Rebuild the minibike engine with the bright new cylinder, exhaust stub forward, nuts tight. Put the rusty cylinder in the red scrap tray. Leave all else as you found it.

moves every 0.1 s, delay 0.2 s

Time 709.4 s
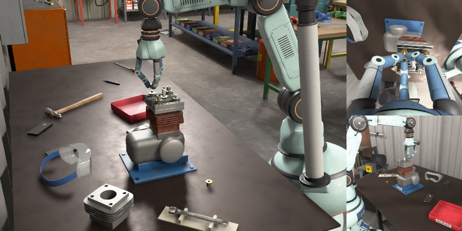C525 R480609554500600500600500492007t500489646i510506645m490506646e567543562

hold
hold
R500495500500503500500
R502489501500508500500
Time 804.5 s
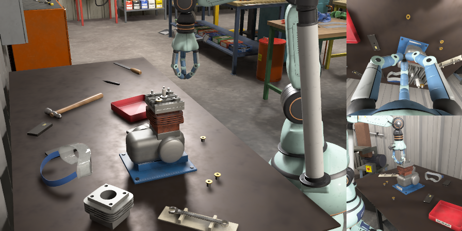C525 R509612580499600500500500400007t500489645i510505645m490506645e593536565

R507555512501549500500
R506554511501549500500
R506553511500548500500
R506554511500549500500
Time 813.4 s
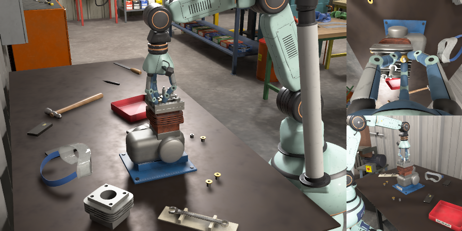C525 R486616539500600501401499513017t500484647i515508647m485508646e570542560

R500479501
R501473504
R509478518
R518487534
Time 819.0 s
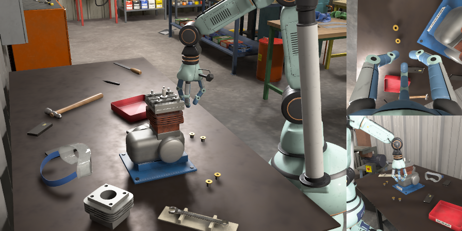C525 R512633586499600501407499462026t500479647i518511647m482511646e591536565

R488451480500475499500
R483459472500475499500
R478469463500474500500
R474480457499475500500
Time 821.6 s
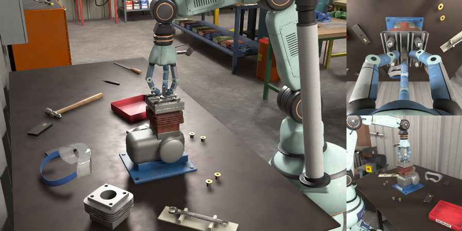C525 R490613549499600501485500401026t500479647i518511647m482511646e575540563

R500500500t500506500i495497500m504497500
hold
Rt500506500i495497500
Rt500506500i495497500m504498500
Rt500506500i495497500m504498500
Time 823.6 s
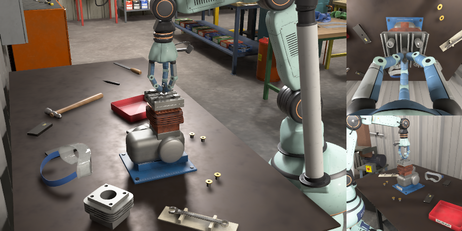C525 R490610549499600501485500401007t500490647i510507647m490506646e576540563

R501485500
R501485500
R500485500
R500485500
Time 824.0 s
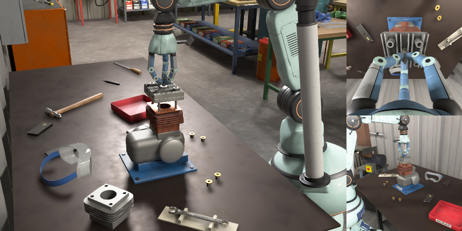C525 R490603549499600501485500401006t500490647i510507647m491505646e576540563

R500483500
R501481503
R504486518
R507491536
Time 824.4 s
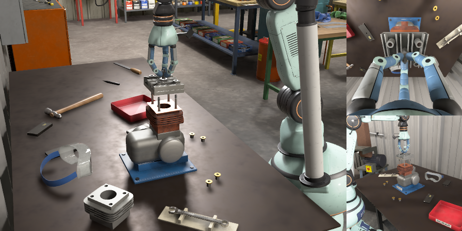C525 R490597549499600501485500401006t500490647i510507647m491505646e576540563

R510497549
R511502552
R510507553
R510511552
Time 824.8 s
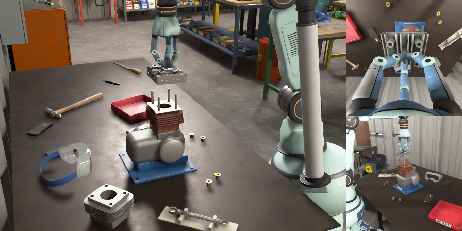C525 R493593563499600500485500401006t500490647i510507647m491505646e580539565

R510521548
R509531543
R507540534
R505547528
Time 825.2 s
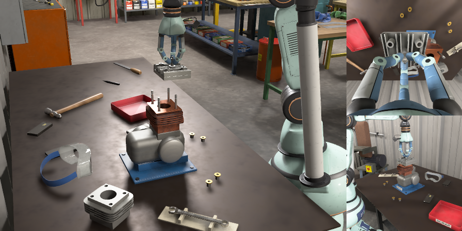C525 R498601587499600500485500401006t500490647i510507647m491505646e583538567

R505550524
R505550523
R505548523t501520488i476483481m522488483
R505549523
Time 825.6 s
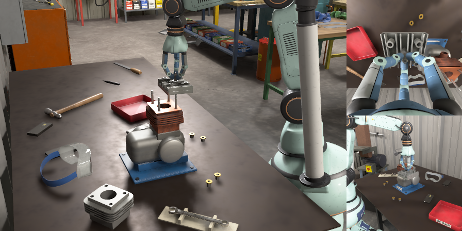C525 R501622600500600500485500401006t500490647i510507647m491505646e579539569

R505550523
R504549523
R504546520
R504544516
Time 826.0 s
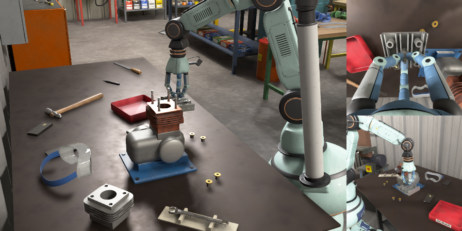C525 R503644610500600500485500401006t500490647i510506647m491505646e571543575

R502533509
R501521503
R500509500500500501500
hold
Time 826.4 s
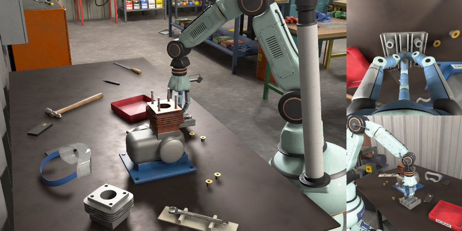C525 R504661616500600500485500401006t500490647i510506647m491505646e564547580

R501499500
hold
hold
hold
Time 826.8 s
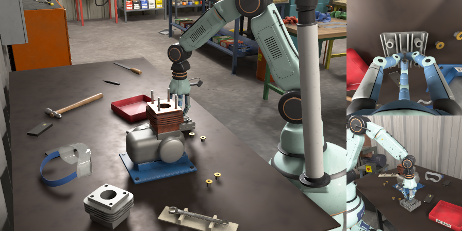C525 R504663616499600500485500401006t500490647i510506647m491505646e564547580

R499501500501502498500
R499503500501503497500
R499504500500503497500
R499504500500502498500
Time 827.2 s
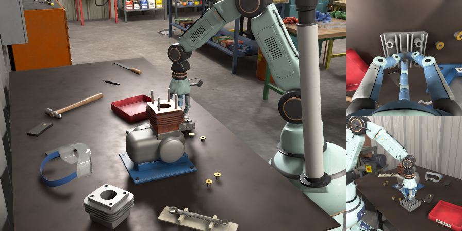C525 R504663616501600501484501401006t500490647i510506647m491505646e563548580

R499504500501501499500t501520488m522488484
R500503500t501520488
Rt501520488
Rt501520489
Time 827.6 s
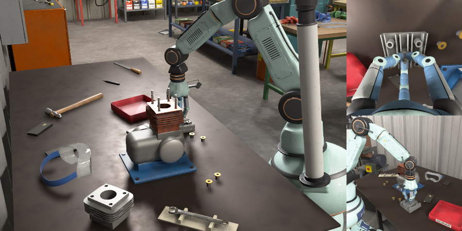C525 R504665616503600501481502402006t500490647i510506647m491505646e561549581

Rt501520489
R500500499t501520489
R500501499t501515492i481487487m517491489
R500501500t500505498i493495497m506497497
Rt500499500i501501500m499500500
Rt500497500i503501500m497501500
Rt500495499i504502499m496502499
Rt500489499i508504499m491505500
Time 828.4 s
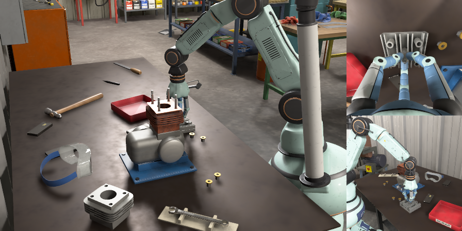C525 R504666616503600502481502402008t500489647i511507648m490506646e561549581

hold
Rt500494500i504502500m495503501
Rt500499500
hold
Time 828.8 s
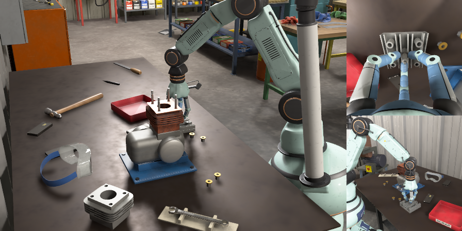C525 R504666616503600502481502402027t500478646i518510647m482510646e561549581

hold
R500494500
R500488500
R500484500
R500483499t500494500i505503500m495503500
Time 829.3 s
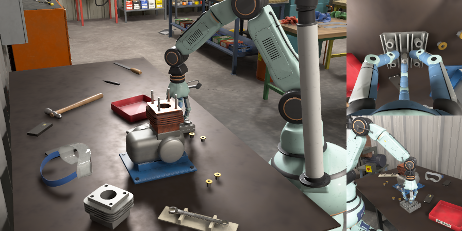C525 R504664616503600502481502402027t500478647i519511647m481511647e562548580

R499482497500502500500t500482500i515509500m485509500
R499481495500504500500t500471500i525515500m475515500
R498481493500505500500t500464500i532519500m468518500
R498482490500506500500t500461500i535520500m465520500
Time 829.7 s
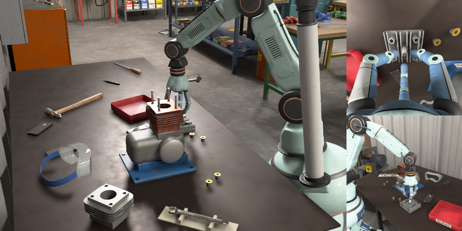C525 R504658615503600502480502402037t500473647i523513647m477513647e565547579

R498482489500506500500t500467500i531518499m469518499
R498482489500506500500
R498482489500506500500t500491499
R497482489500506500500t500497499
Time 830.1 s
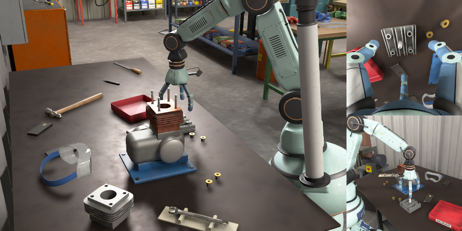C525 R503649611503600502472503404127t500427648i561535648m439535648e568544576

R497482489499505500500
R498482489499505500500
R498483489500506500500
R497482489500506500500
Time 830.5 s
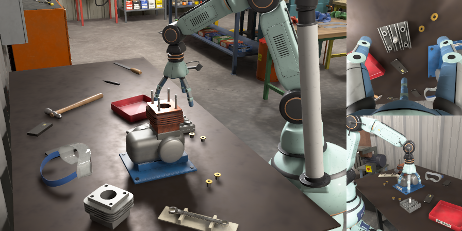C525 R502640606503600501463502407142t500418646i571541646m429541646e573542572

R497482489500506500500t500501500
R498483489500506500500
R498482489500506501500
R498482489500506501500
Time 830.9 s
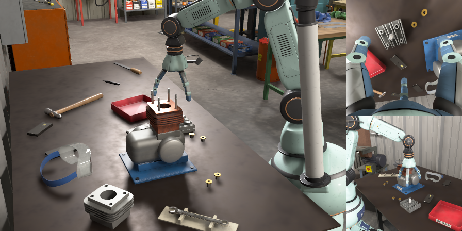C525 R500633601503600501454502411142t500418646i571541646m429541646e575541570

R498482489500505500500
R497482489500505500500
R497482489500506500500
R498482489499506500500
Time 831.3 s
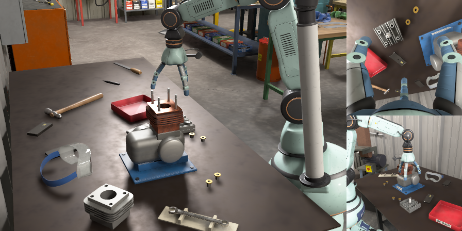C525 R500626597502600502447502415142t500418646i571541646m429541646e578540569

R498482488499506500500
R497484488500506500500
R497485488500506500500
R498487488500505500500
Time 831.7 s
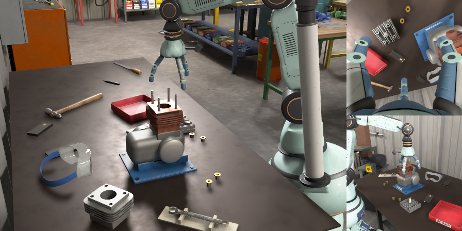C525 R498617591502600501439502421142t500418646i571541646m429541646e580539568

R498492492500503501500
hold
R500500500
hold
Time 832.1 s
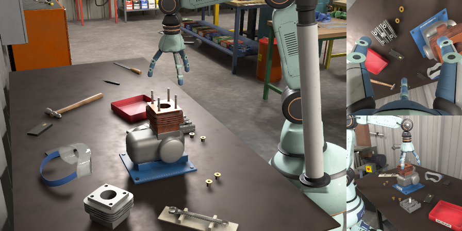C525 R497612587501600501434502425142t500418646i571541646m429541646e581539567

R500499499
R499495494500503500500
R497491488500505500500
R496490484500506500500
R496491483500506500500
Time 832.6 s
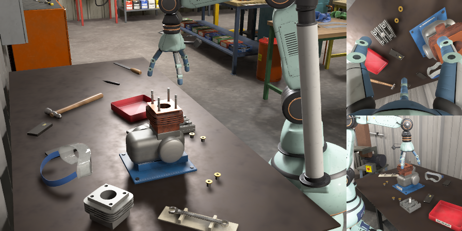C525 R497611586501600501433502426142t500418646i571541646m429541646e581539567

R497492483500506500500
R496493482500506500500
R496495481500505500500
R496497480499505500500
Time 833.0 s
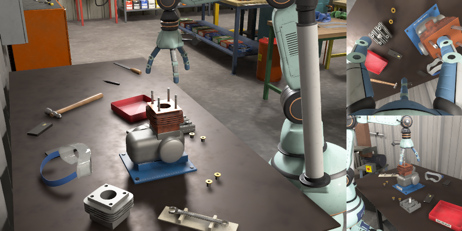C525 R495607579501600501426502432142t500418646i571541646m429541646e581539566

R496497480499506501500
R496497480500506501500
R495497479500506500500
R495498479500506500500
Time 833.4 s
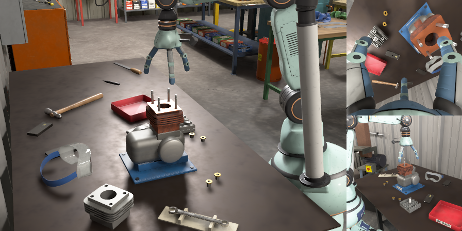C525 R493606570500600501421501439142t500418646i571541646m429541646e580539566

R495498479500506500500
R496498480499505500500
R496499480499505500500
R496500480500506501500
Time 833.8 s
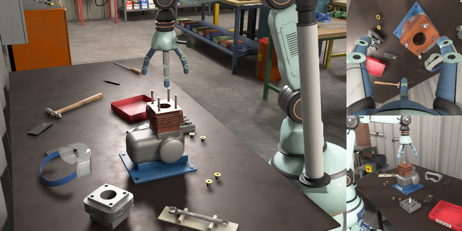C525 R491604561500600502415501447142t500418646i571541646m429541646e578539564

R496501480500506501500
R496503482499506500500
R497508487499506500500
R498513493500506500500
